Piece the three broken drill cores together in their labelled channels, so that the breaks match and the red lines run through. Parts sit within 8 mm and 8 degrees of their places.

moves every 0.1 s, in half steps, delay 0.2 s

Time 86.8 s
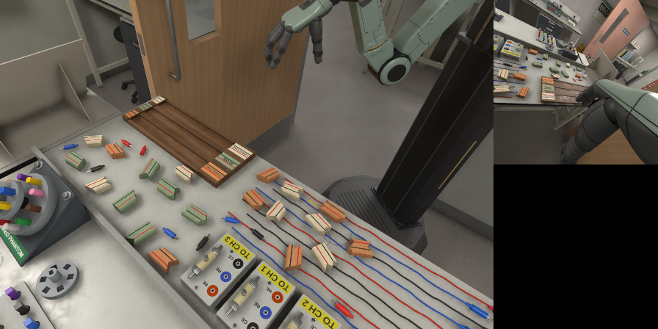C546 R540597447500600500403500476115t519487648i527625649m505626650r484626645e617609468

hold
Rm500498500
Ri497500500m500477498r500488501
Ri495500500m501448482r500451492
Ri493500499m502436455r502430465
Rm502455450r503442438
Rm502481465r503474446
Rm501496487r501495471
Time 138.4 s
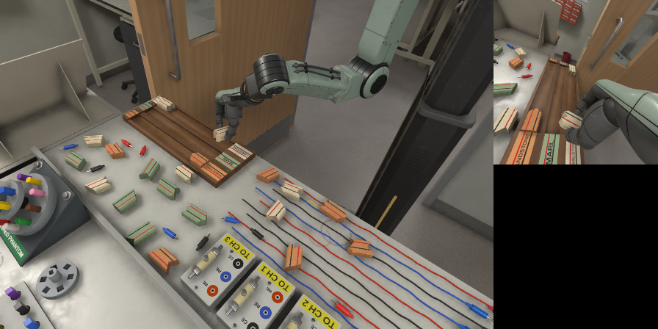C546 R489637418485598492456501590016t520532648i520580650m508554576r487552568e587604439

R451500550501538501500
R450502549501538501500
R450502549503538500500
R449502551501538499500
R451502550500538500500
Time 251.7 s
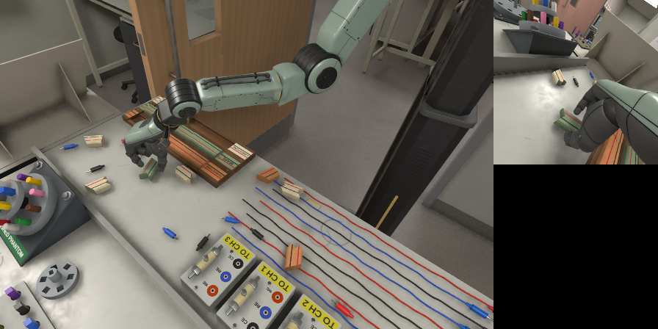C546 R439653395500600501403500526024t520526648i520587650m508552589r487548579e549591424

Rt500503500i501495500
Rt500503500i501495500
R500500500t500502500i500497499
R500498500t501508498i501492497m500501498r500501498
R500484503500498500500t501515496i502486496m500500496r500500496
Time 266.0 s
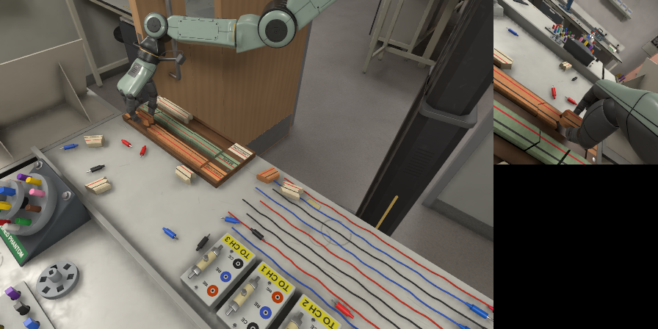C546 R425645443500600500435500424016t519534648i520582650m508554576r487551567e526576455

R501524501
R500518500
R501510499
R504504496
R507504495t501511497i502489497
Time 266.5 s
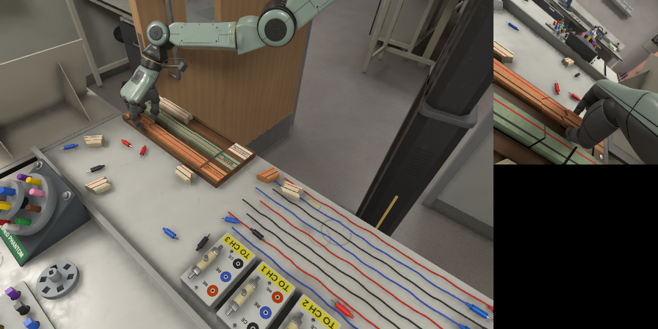C546 R426650443500600500434500425016t519534648i520582650m508554576r487551567e525576455

Rt500504499i500496499
R501502499t500499500i500501500
hold
Rt500499500i500501500
hold
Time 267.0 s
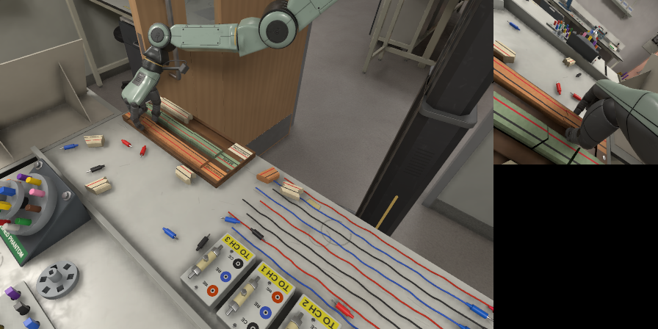C546 R427651443500600500434500425018t519532648i520584650m508554576r487551567e526576455

Rt500498500i500502500
R500498500
R500486500t501498500
R501472499500502500500t501497500m500499504r500498504
R502470491499514499500t500497500i500499500m500498508r500497507
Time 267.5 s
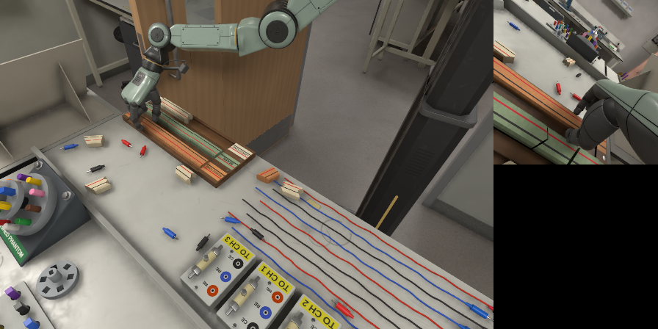C546 R427651443500600500434500425021t519530648i520586650m508554576r487551567e526576455

R504476484497526497500t500496500i500501500m500498509r500498509
R506486478496532496500m500500507r500499507
R506492478496534496500m500500505r500500505
R506494478496534496500r500500503
R506496478496536499500m500500502
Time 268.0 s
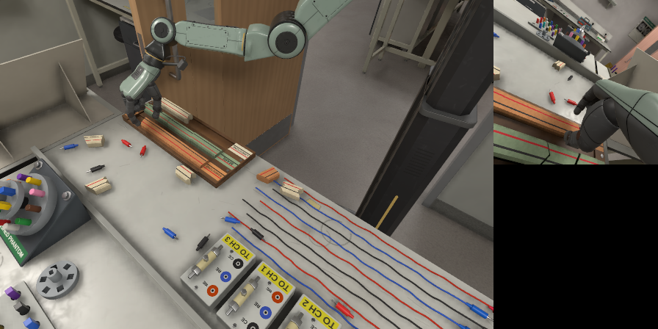C546 R428645439502600497420500440025t520526648i520587650m508552586r487548577e532582452

R507496477496536499500r500500501
R507496477496536499500
R506496478494536497500
R507498477494536497500
R506498478496536499500
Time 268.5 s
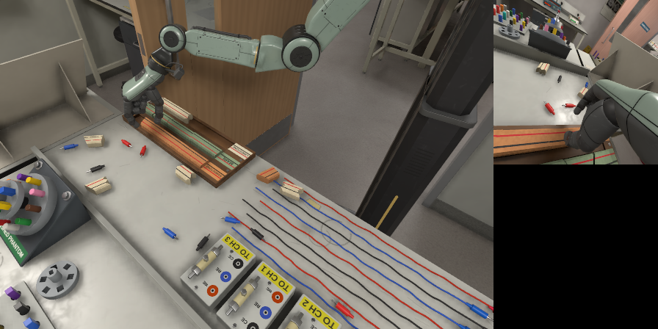C546 R430643433502600492404499470025t520525648i520587650m508552589r487548579e541589447

R507500477496534499500
R507498477494534500500m500500501
R507498477494536500500
R507498477494536500500
R507500477494536500500
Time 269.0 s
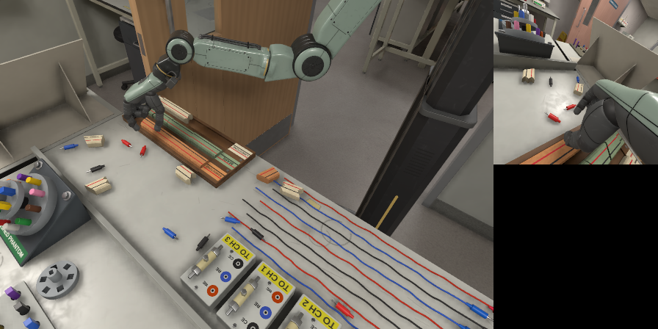C546 R431643426499599486400500504025t520525648i520587650m508552589r487548580e547592442

R507500477496536502500
R507498477496536502500
R507500477496536502500
R509500478496536502500
R509500478494536503500
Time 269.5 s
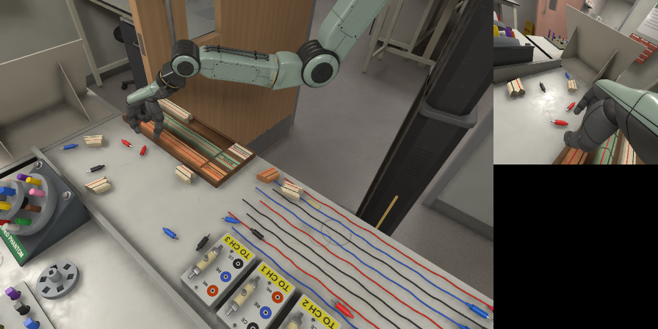C546 R433642420492598483408499538025t520525648i520587650m508552590r487548580e552594437

R507500477494534503500
R509500476496534502500
R509498476496536502500
R507500477497536503500
R506500478497532503500
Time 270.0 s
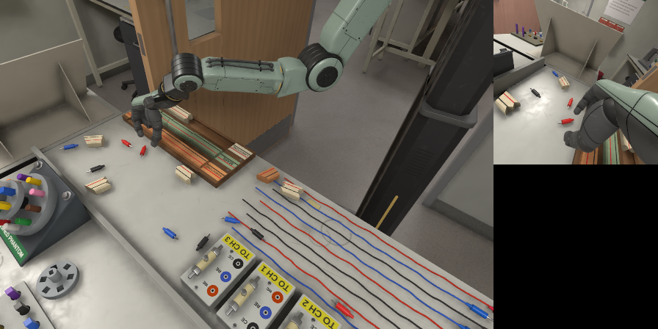C546 R435642413484597482426500567025t520525648i520587650m508552590r487548580e552594431

R505500483497524503500
R504500490499514501500
R501500496500506500500
hold
hold
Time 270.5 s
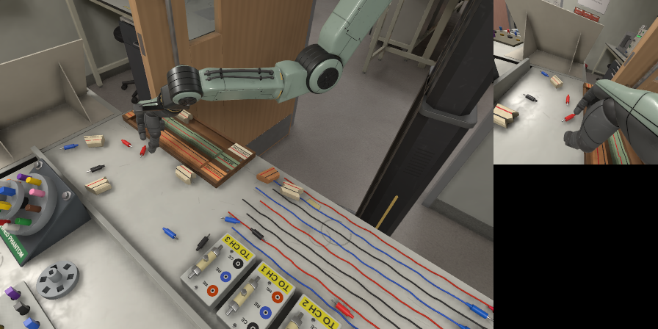C546 R436642409477596484443500582025t520525648i520587650m508552590r487548580e551592426

hold
B503500500
B512500500
B524500500
B535500500
B544500500
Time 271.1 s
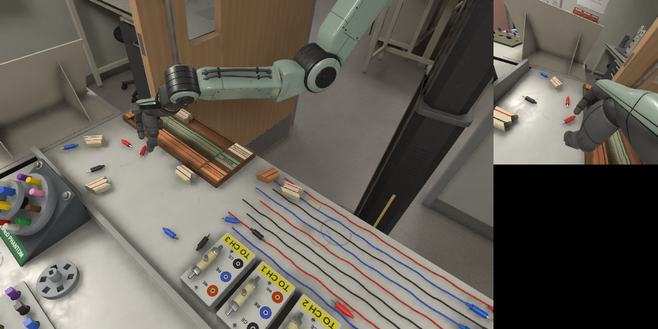C546 R434642410477596485443499582025t520525648i520587650m508552590r487548580e548592427

B551500500
B554500500
B554500500
B551500501
B545500501
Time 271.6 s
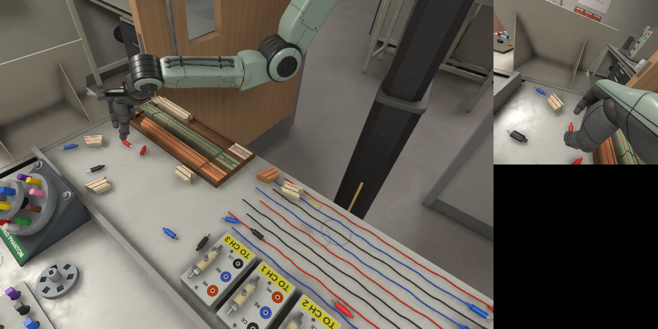C546 R410642423477596485443500582025t520525648i520587650m508552590r487548580e527592439

B536500500
B525500500
B512500500
hold
hold
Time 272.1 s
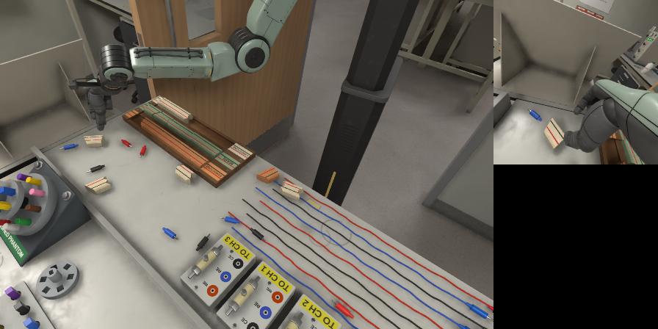C546 R392643433478596484443500582025t520525648i520587650m508552590r487548580e507592449

hold
hold
hold
hold
hold
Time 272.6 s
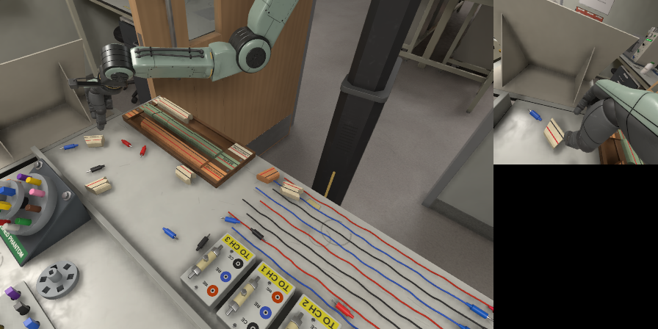C546 R393642433477596485443500582025t520525648i520587650m508552590r487548580e507592450

hold
R503500497500504500500
R503500494499510501500
R502500489497518503500
R505500483497524503500
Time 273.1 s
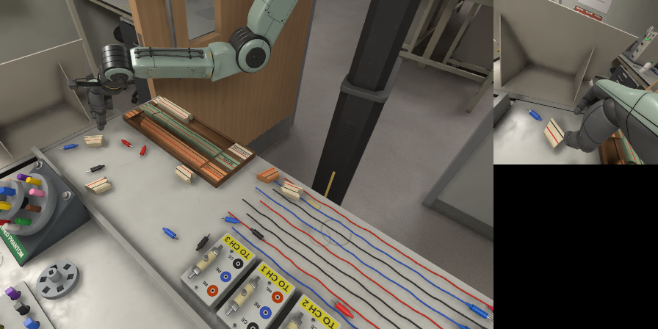C546 R393642432477596485445500583025t520525648i520587650m508552590r487548580e506592449

R508502480499528504500
R508502480499530504500
R506502481499530504500
R506504481499530504500
R506506484499524501500
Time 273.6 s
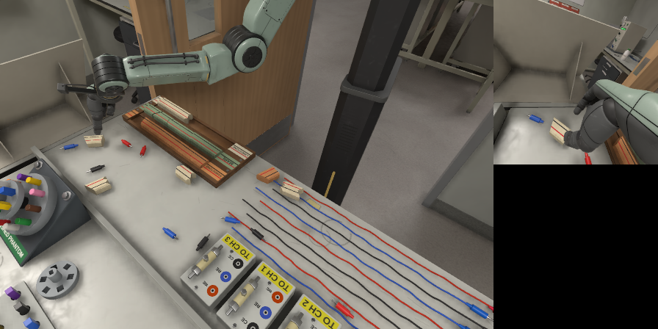C546 R394643428470595490467500595025t520525648i520587650m508552590r487548580e503589444

R504504487499518501500
R501504493499512501500
hold
R503502500
R501502501500500500500
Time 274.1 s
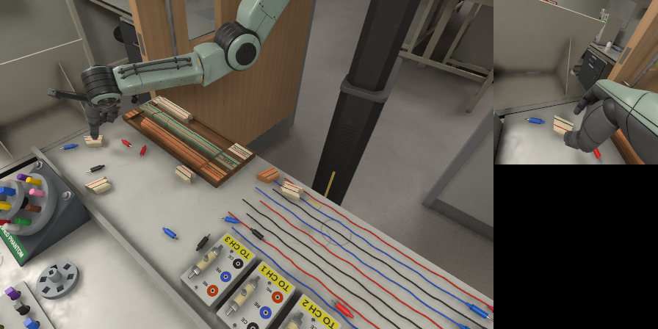C546 R395644425466594495485500599025t520525648i520587650m508552590r487548580e499585439

R500500500
hold
hold
hold
R492518500
R483534498
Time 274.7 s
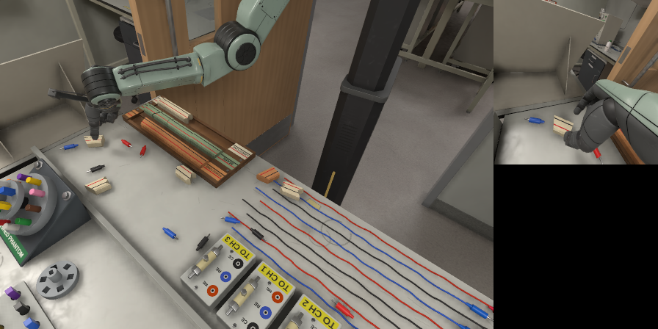C546 R395644425466594495485500599025t520525648i520587650m508552590r487548580e499585438

R479540497501500499500
R479538497t500501500
R486528498t500504500i500496500
R494514500
R499504501t500503500i500496500
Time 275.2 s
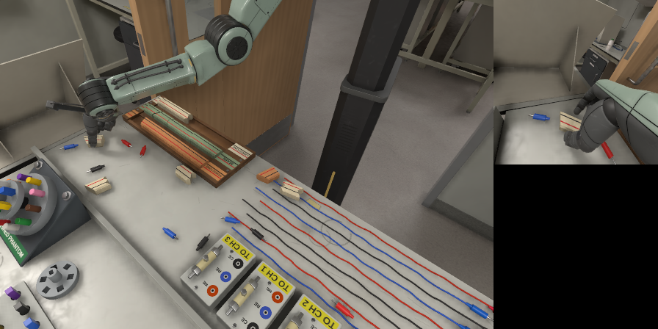C546 R391652424466594495485499599025t520525648i520587650m508552590r487548580e492579436

Rt500503500i500496500
Ri500496500
Rt499503500i500496500
Rt500502499m500500499
Rt500509498i501491498m500500497r500500497
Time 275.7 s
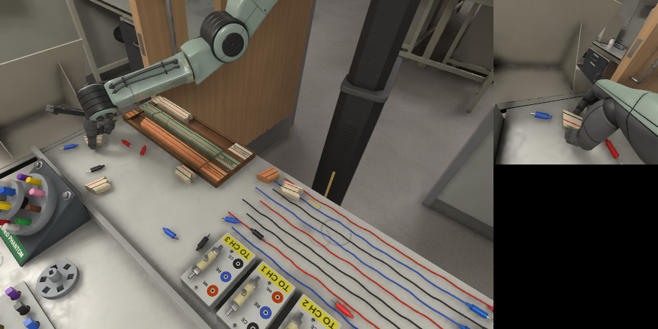C546 R390654424466594495485500599018t520530648i520582650m508552590r487548580e491578435

Rt501515497i502486496m500499496r500500496
Ri502486496m500500496
Rt502516496i502485496m500500496r500500497
Rm500500496r500500497
Rm500500496r500500497
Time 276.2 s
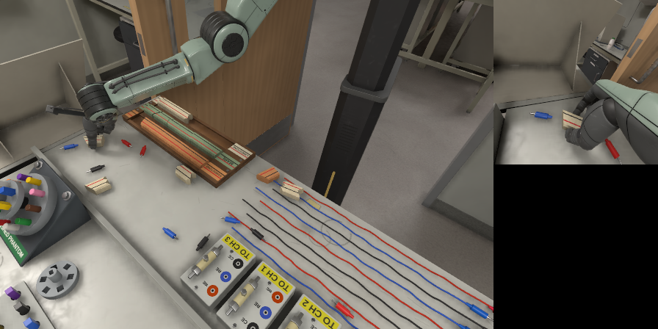C546 R390654424466594495485500599016t519531648i520580650m508552586r487548576e491578435

R500498500m500500496r500501497
R499488501m500500496r500501497
R502474504500502500500
R507462520500510500500m500501497r500501497
R510456536500518500500
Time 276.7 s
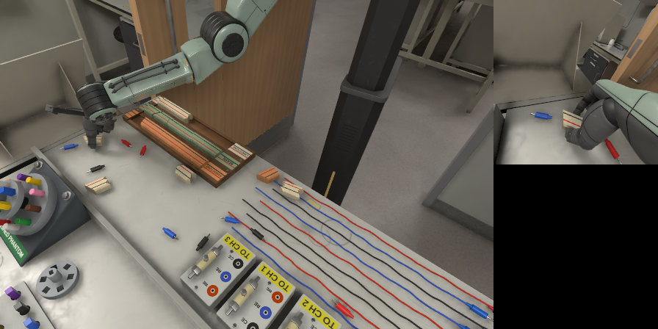C546 R390653424466594495485500599015t520532648i520580650m509552579r487549571e491578435

R514462548500526500500
R517476553500530500500m500501499r500502499
R515486554500528500500
R515492552500526500500
R512496538501520499500
